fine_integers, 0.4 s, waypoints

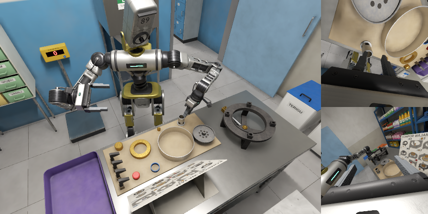R 410 -118 402, -6 99 -10, 96 3 -28, 110. L 280 295 132, 9 -33 -94, 72 -63 29, 40. Base. Camera 1018 111 946, -70 2 -71, 4 100 -1
40991,-11782,40221,-13734,-10901,-9177,11000,28013,29452,13223,25615,11214,-761,3990,0,0,0

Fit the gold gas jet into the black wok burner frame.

40997,-11791,40210,-13736,-10899,-9176,11000,30192,15441,10609,27367,14206,-199,3990,-1,1,-1
